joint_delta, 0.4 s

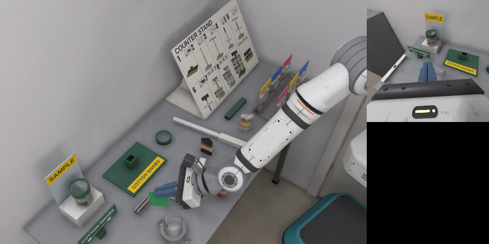R joints -72 55 86 56 -28 -38, 381 716 934, 60 60 -52, 71 -70 0, 1. Torso joints 546. Camera -90 989 1827, 53 -40 -75, -61 -79 -1

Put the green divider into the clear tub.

R432538431814351359499
